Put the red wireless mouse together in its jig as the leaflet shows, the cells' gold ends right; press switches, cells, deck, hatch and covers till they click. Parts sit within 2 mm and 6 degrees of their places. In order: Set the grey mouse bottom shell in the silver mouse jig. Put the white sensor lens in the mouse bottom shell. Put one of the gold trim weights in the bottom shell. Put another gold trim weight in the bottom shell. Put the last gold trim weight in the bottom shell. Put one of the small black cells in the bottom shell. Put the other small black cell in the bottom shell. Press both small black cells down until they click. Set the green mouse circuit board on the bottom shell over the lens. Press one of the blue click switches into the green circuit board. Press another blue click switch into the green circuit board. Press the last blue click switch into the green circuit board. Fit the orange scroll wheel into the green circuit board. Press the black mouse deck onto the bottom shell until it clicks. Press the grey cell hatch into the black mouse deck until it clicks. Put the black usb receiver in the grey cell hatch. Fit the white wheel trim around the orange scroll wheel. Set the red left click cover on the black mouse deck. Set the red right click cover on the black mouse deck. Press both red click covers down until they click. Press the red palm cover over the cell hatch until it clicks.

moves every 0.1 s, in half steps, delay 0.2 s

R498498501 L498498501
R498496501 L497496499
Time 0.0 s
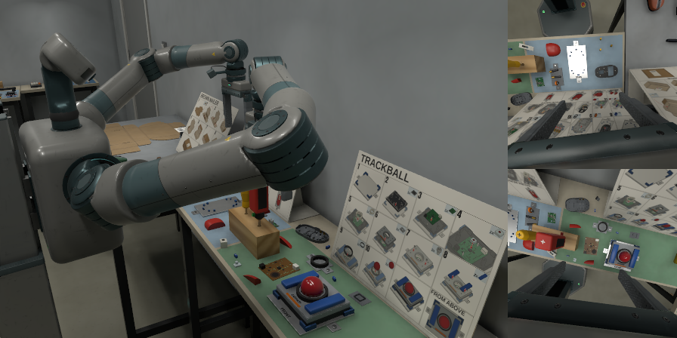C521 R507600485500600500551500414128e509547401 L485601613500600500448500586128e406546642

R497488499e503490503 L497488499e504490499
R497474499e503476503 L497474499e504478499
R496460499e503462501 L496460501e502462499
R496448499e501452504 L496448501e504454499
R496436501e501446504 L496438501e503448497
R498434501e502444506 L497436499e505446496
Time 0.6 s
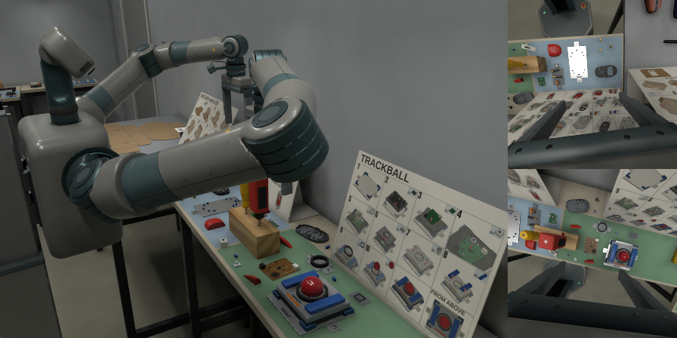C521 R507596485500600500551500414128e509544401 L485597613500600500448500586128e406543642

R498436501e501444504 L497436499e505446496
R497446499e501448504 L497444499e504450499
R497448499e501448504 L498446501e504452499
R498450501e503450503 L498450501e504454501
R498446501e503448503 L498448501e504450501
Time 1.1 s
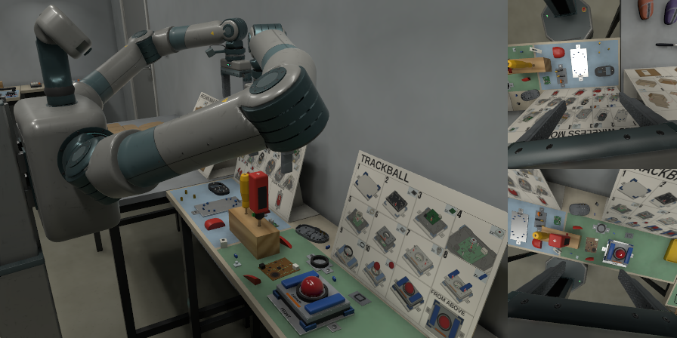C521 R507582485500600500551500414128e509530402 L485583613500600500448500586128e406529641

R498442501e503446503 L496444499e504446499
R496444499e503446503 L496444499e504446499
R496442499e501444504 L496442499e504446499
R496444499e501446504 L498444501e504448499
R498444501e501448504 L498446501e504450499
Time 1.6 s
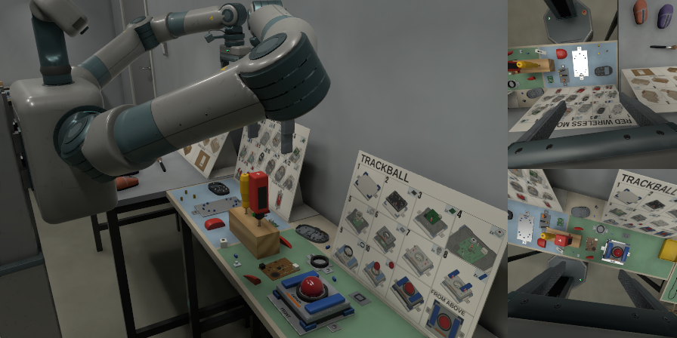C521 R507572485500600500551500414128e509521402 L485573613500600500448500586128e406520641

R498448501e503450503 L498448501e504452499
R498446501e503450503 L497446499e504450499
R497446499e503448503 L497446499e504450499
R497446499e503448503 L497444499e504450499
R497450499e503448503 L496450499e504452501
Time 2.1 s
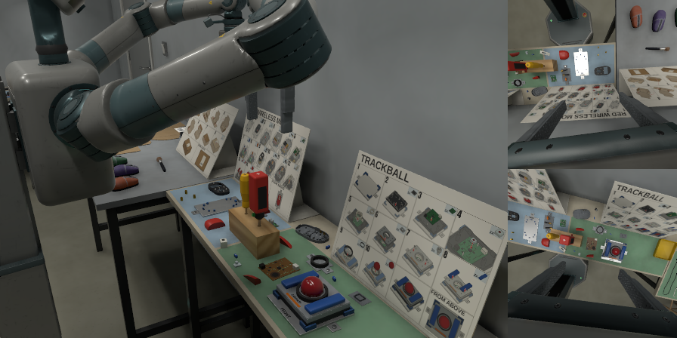C521 R507560485500600500551500414128e509509402 L485561613500600500448500586128e406508641

R496458501e503452503 L496458501e503454503
R496472501e503466503 L496472501e503468501
hold
hold
hold
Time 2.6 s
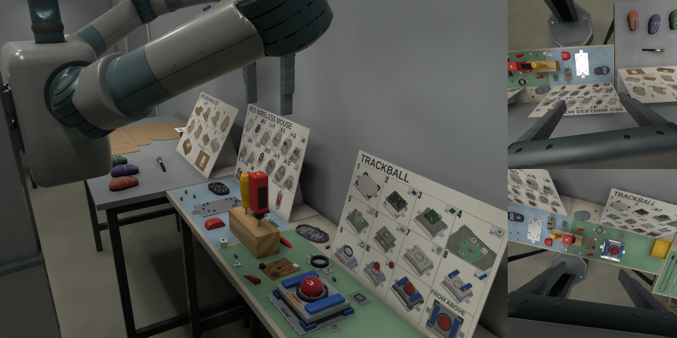C521 R507552485500600500551500414128e509499401 L485553613500600500448500586128e406498642

B501498498
B506490488
B512478474
L506498492 B515471466
B513475471
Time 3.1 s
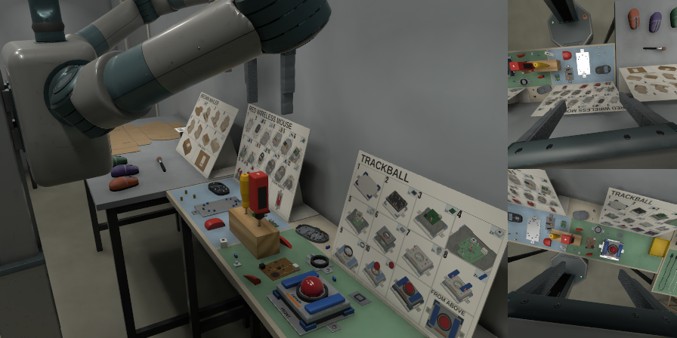C521 R508551482500600499550499413128e509498399 L489552610501600499450501587128e409497641

hold
hold
hold
hold
hold
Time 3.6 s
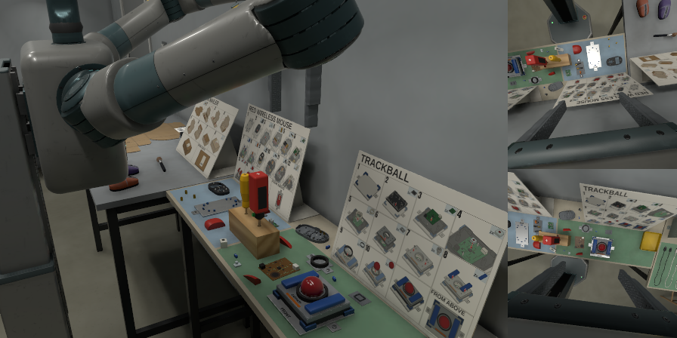C521 R517552466499600501544501410128e511498384 L506552595499600501456499590128e429497632

hold
hold
hold
hold
hold
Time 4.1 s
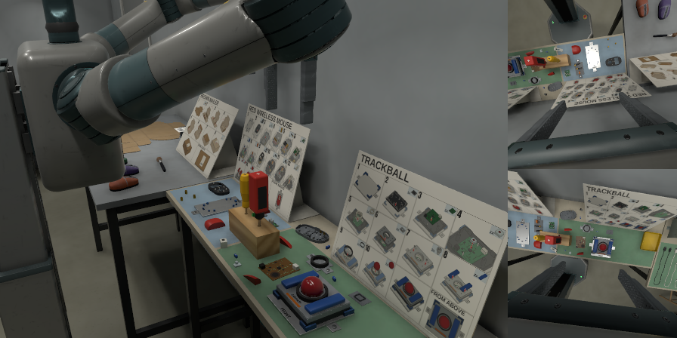C521 R517552467499600500544500410128e511498384 L506553596500600500456500590128e429497632

hold
hold
R501502497500500500460 L501498496500500500460
R502510499500500500460 L504496488500498500460
R505522503500500500460 L509492476500496500460
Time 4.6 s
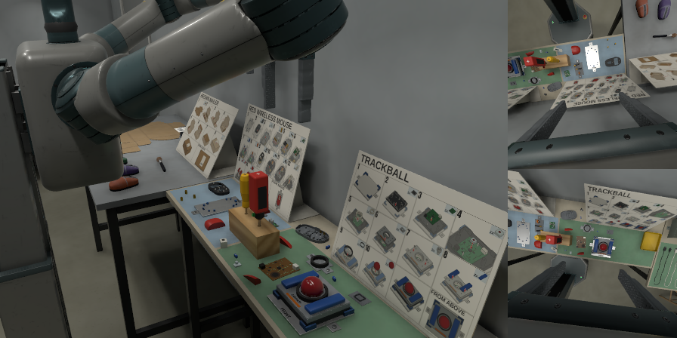C521 R515551468500600500544500410128e511498384 L505552597500600500456500590128e428497633

R513548506500502500460 L522486453500492500481
R523576507500504500460 L537480427500486500500
R533606510500506500470 L553476400500474500500
R542628512500508500500e527552512 L562476383500464500500e581468412
R545642515502510499500e530556515 L568482372500454500500e583468399
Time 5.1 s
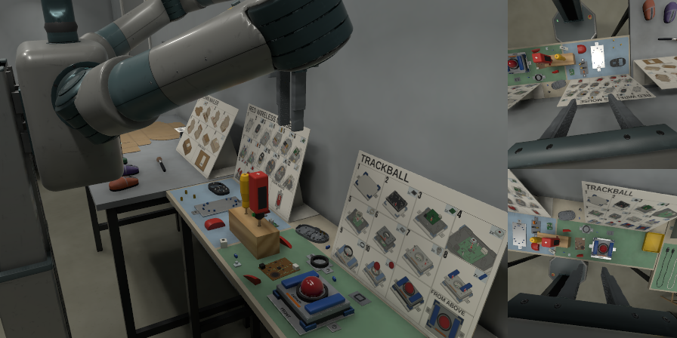C521 R519563469499600500542500409024e514504385 L511550586500600500449500586076e437495625

R547646516501510497500e532560519 L565492371501448497500
R545646517501512497500e533564523 L560518381501446497500
R545646517501512497500e532564527 L554546394499444498500
R546648519501512497500e531564530 L547582411499444498500
R548648518501510497500e531566536 L539608426499444498500
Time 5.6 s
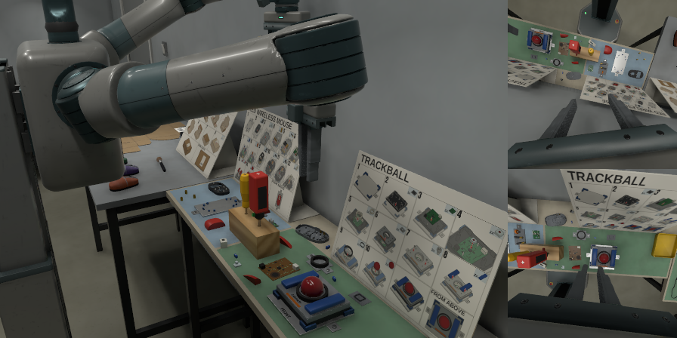C521 R529591472499600500536500407024e519514388 L524549562499600501424499565076e450489608

R548648518501510497500e530566541 L529626442499444498500
R547646516501512497500e529568543 L524632452499444498500
R544644517501512497500e528570548 L518636458499442498500
R540636514501510497500 L515638463499442498500
R536624513501508497500 L515640468499442498500
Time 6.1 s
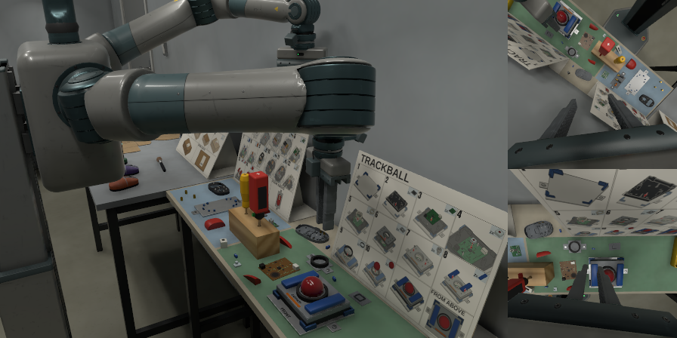C521 R539624475499600499528500404024e525527396 L533574548499600501404499527076e462497597

R531608511501506497500 L513642468499444498500
R522588510501506497500 L513640470499444498500
R515568506e509536528 L511640471499444498500
R506548504 L512640473499444498500
R501530502 L512640473499444498500
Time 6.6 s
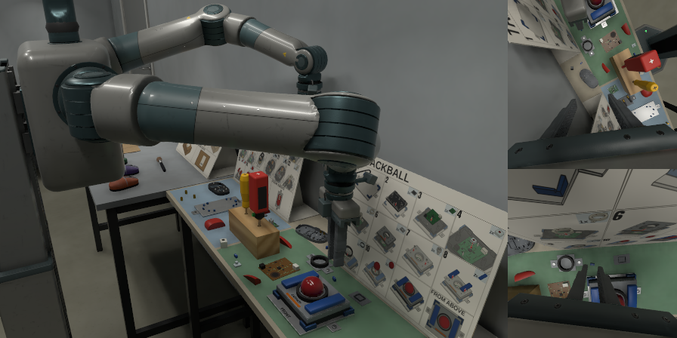C521 R546648478499600500522500403024e529541404 L537604540499600501401499485076e471512591

R499514503 L511638475499446498500e529590455
L511636475499450498500e524588452
L510624478499460498500
L508610480499468498500
L504590488501480497500
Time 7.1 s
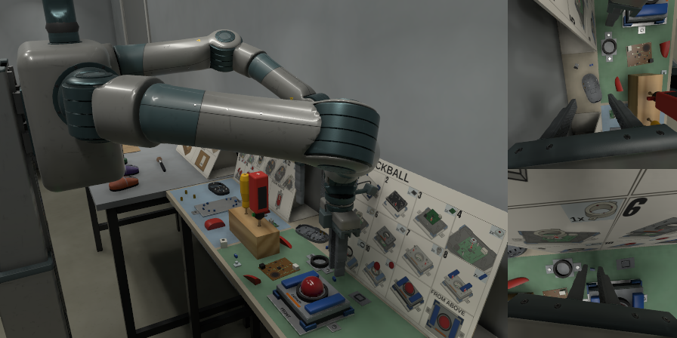C521 R547654478500600500522500402024e530544406 L540635535499600500415499447076e477530582

L502574493501488497500
L499552498
L497534499499496498500
hold
hold
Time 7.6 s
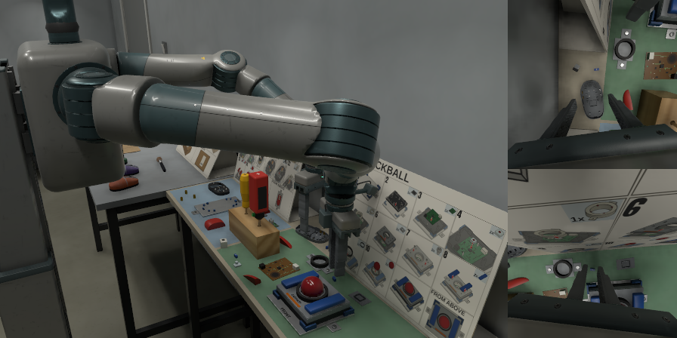C521 R547654478500600500522500402024e530544406 L541653532499600500422500437076e479544576

hold
hold
L498498501
hold
R494496502
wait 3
L496502501
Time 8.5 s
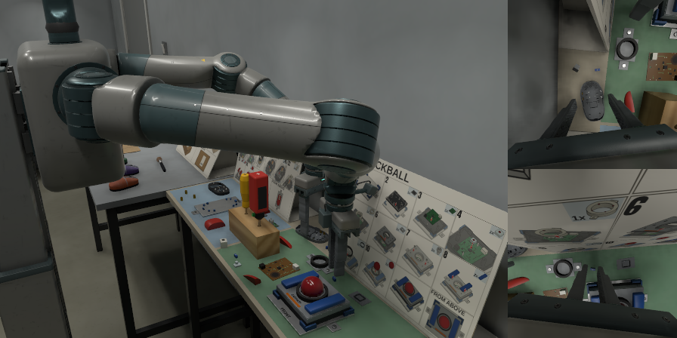C521 R547654478500600500522500402024e530544406 L541654532500600500423500436076e479545575

L496508501499502498500
L496514501
L496518501
L496518501
L496518501
L498514501
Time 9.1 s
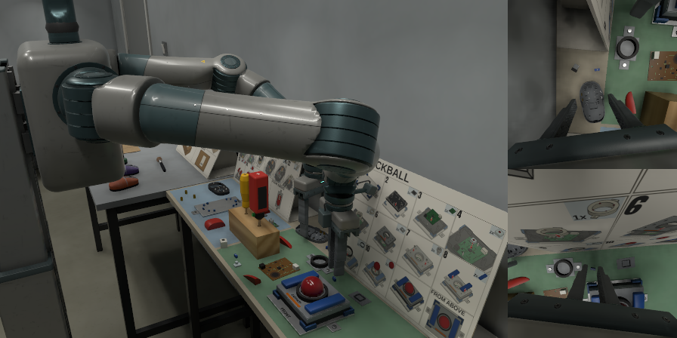C521 R547654478500600500522500402024e530544406 L541656532500600500422500437076e479547575

L498512501
hold
L496502501500500500478
L496500501
hold
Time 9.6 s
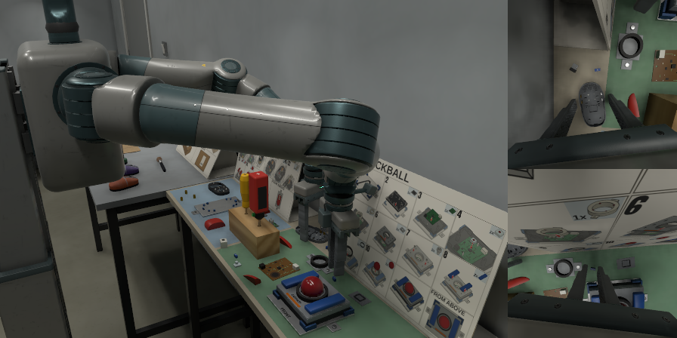C521 R547654478500600500522500402024e530544406 L541660532500600500422500437076e479550575

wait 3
L496494501
L496486501
L496470501
L492444503500502500500
L482418504500508500500
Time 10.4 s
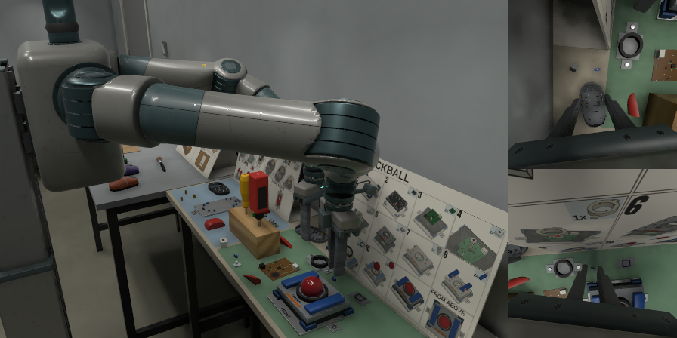C521 R547654478500600500522500402024e530544406 L541659532500600500422500437060e479549575

L465392507500518500500
L446376509500530500500
L433370514500540500500e475392559
L427370514501548502500
L423372517501552502500
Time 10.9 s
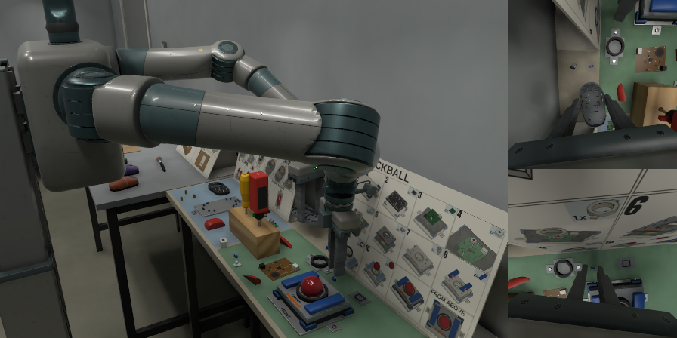C521 R547654478500600500522500402024e530544406 L536642533501600500417501444060e478535582

L422374517499554504500
L417380523499554503500
L411386529499554503500
L401398539501554502500e438430569
L392412548501554502500e431438573
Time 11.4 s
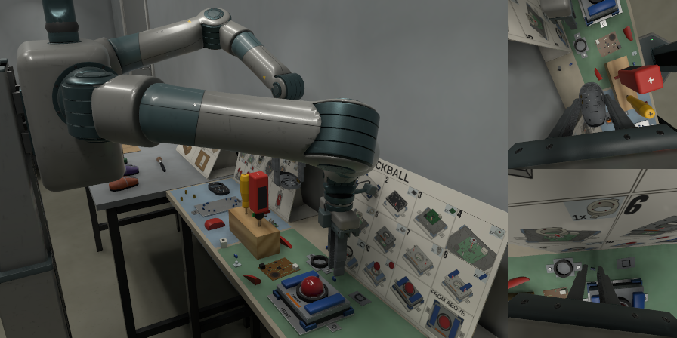C521 R547654478500600500522500402024e530544406 L521615536501600500402501478060e469513595

L385438561501554504500e426456581
L380464571501554504500e421480591
L383496581501556504500e421502593
L390526587501556502500e421520593
L400556588499554503500e429540586
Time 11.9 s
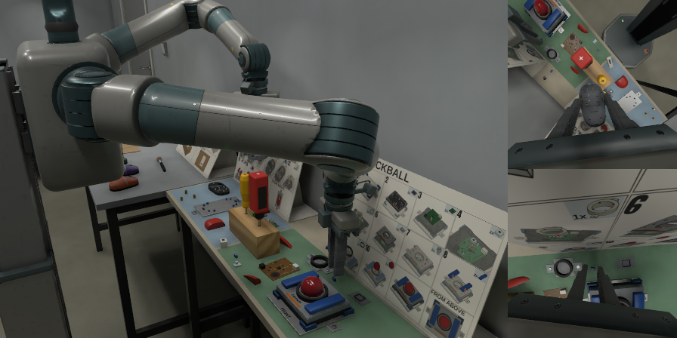C521 R547654478500600500522500402024e530544406 L499599547501600500402501518060e453500612

L412580584501554502500
L427596579501554502500
L438608573501554502500
L449614569500554500500e460580551
L455618568500552500500e465578541
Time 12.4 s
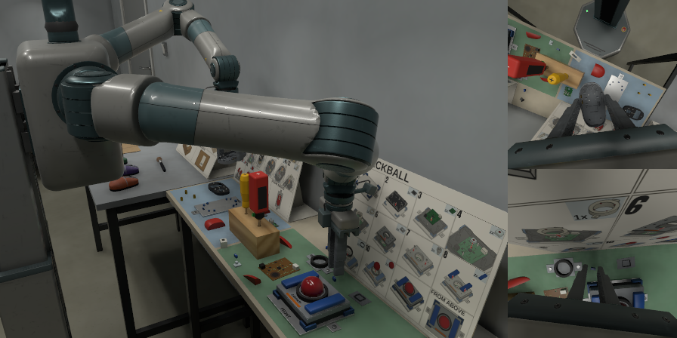C521 R547654478500600500522500402024e530544406 L479610564500600499417501556060e438508631

L460618564500550500500e463592540
L462616559502544499500e457604542
L467608553502536499500e459600535
Re501502504 L472596543501528497500e457598529
L480580530499518498500e470580516
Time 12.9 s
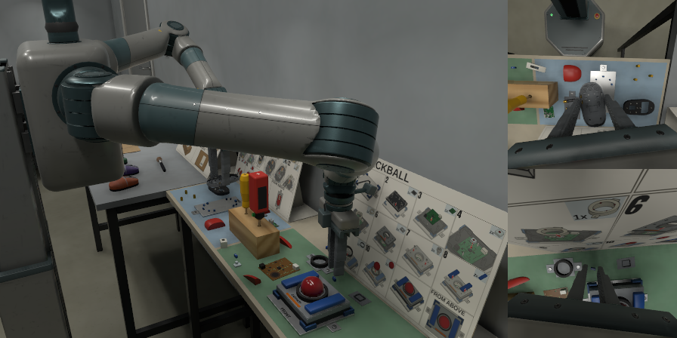C521 R547654478500600500522500402024e530544406 L468638580499600499446500584060e427531642

L487566517499510498500
L492548509500506500500
L497532503
L498516501
hold
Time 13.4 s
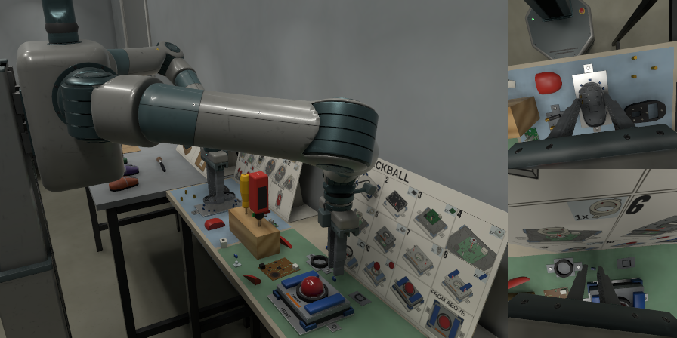C521 R547654478500600500522500402024e530544406 L465653585500600499456501590060e422543645

hold
hold
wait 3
L497496499
hold
hold
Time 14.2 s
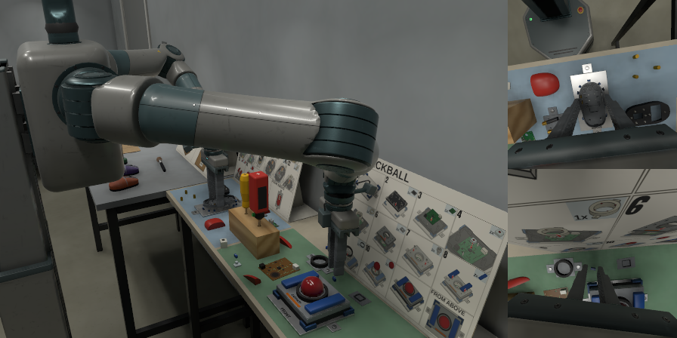C521 R547654478500600500522500402024e530544406 L465655585499600499456500590060e423544644

hold
L497502499
hold
L497504499
hold
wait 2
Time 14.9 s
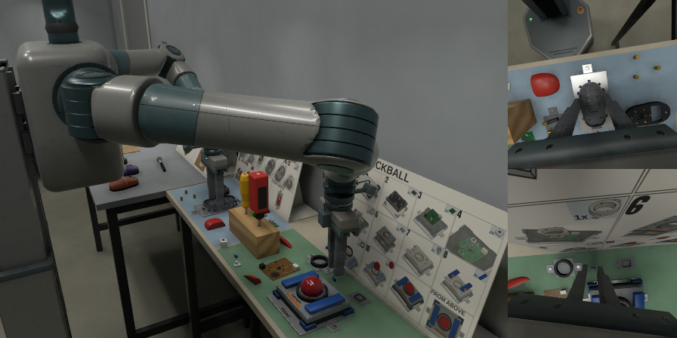C521 R547654478500600500522500402024e530544406 L465656585499600499456500590060e423544644

L498504501501500497500
L500510500
L500512500
L500510500
L497508499
L497506499
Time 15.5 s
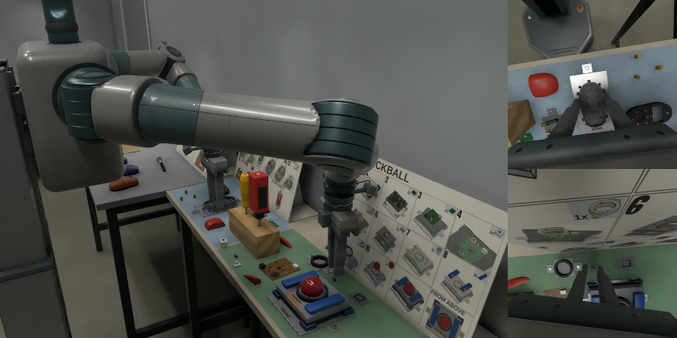C521 R547654478500600500522500402024e530544406 L465657585500600500456500590060e423545644

hold
hold
L498500501500500500510
L498498501500500500508
hold
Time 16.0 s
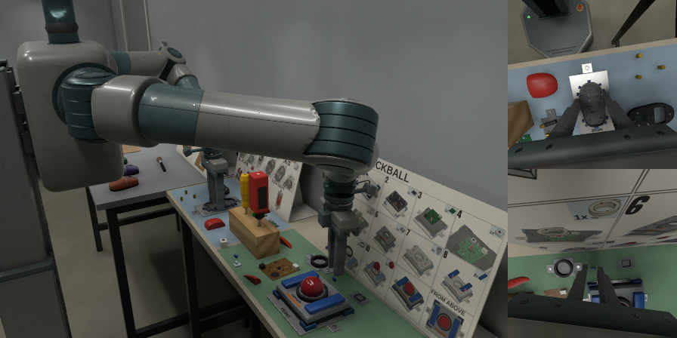C521 R547654478500600500522500402024e530544406 L465658585500600500456500590060e423546644

L497496499
L497484499
L497472499
L497452492
L492440477
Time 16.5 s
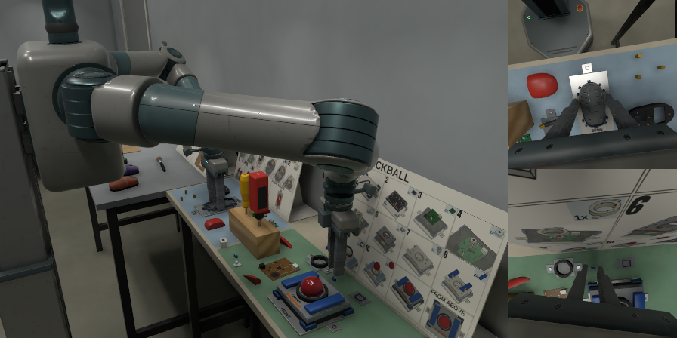C521 R547654478500600500522500402024e530544406 L465658585500600500457500590068e423546644

L486446444e531472486
L476462407500500500460
L475482372500500500460
L476490350500500500460
L485496341500500500485
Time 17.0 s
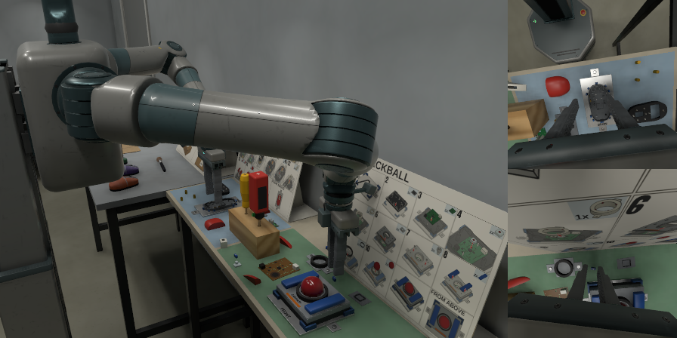C521 R547654479500600500522500402024e530544406 L463648577500600500456500590063e427541643

L497496337e629544386
L512498338e626540370
L525498338e618532360
L540498341e605526358
L551498347
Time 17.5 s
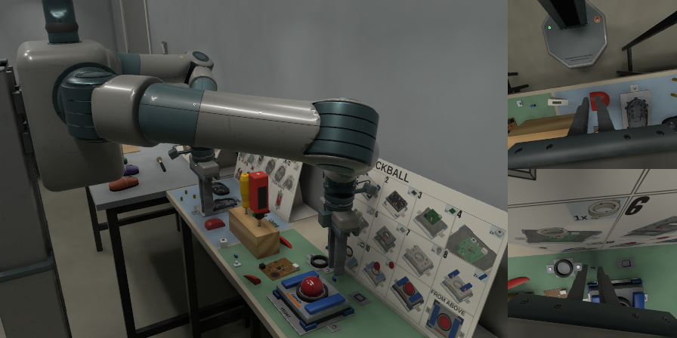C521 R547654478500600500522500402024e530544406 L462647544500600501456500590017e453549622

L564496357
L570496367
L570502386
L565510403
L548526434
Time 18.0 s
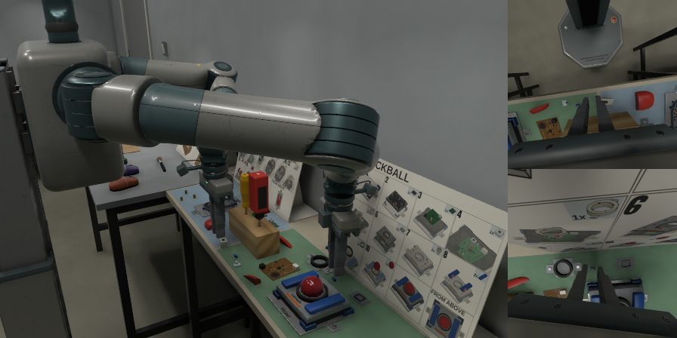C521 R547654478500600500522500402024e530544406 L474647512500600501456499590017e472554592

L531536460
L513538483
L504530494
hold
L498508501
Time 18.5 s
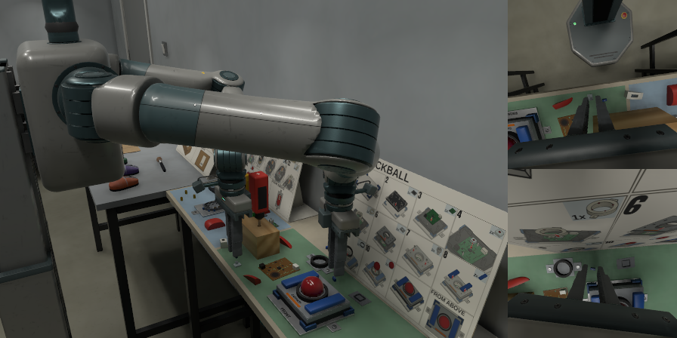C521 R547654478500600500522500402024e530544406 L484652498500600501456499590017e477559578

hold
hold
L497498503
L497498503500498500500
L496502501
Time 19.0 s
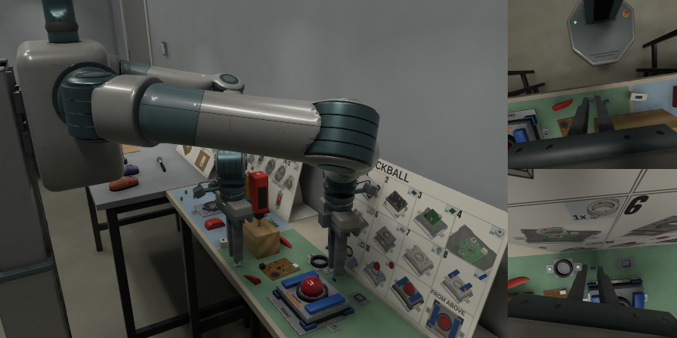C521 R547654478500600500522500402024e530544406 L484655497500600500456500590017e477561578

L498508501
L498516501
L498518501
L498516501
L498514501
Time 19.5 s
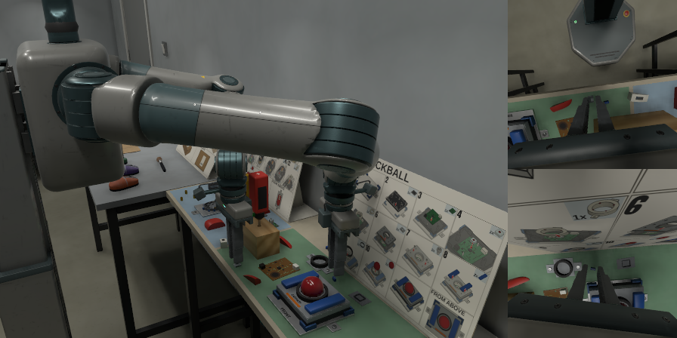C521 R547654478500600500522500402024e530544406 L484656498500600500456500590017e476561578

hold
L498504501500500500483
hold
L496500501
hold
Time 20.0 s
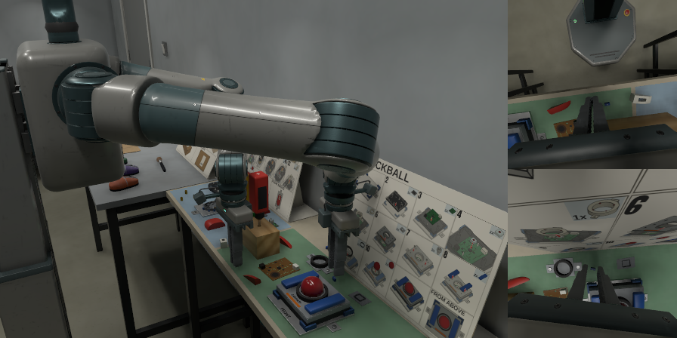C521 R547654478500600500522500402024e530544406 L484659498500600500456500590006e476563577

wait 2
L498496501
L498486501
L496474501500498500500
L494456506500496500500
L487444517500490500500
L469446542500480500500
L453460568500466500500
